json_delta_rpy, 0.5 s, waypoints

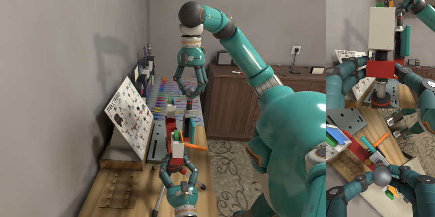R 412 -13 458, -5 5 -100, -86 51 7, 20, tips 0 -19 145, 12 19 146, -12 17 146. L 445 118 276, 18 -93 33, -98 -19 0, 35, tips 0 27 145, 12 -26 146, -12 -25 146. Base. Camera 453 655 747, 6 -88 -47, -100 -8 1

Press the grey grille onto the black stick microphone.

{"right": {"position": {"x": 1.0, "y": -0.7, "z": -7.4}, "grip": 0.04, "thumb": {"thumb_x": 0.0, "thumb_y": 28.7, "thumb_z": -14.0}, "index": {"index_x": 0.0, "index_y": -23.5, "index_z": -9.5}, "middle": {"middle_x": 0.0, "middle_y": -21.5, "middle_z": -9.0}}, "left": {"position": {"x": 1.1, "y": -1.7, "z": -0.8}, "rotation": {"roll": 0.1, "pitch": 0.2, "yaw": 0.4}, "grip": 0.16, "thumb": {"thumb_x": 0.0, "thumb_y": -34.9, "thumb_z": -15.9}, "index": {"index_x": 0.0, "index_y": 27.9, "index_z": -10.9}, "middle": {"middle_x": 0.0, "middle_y": 29.0, "middle_z": -12.9}}, "base": {"forward": 0.0, "left": -0.1, "turn_left": 0.0}}
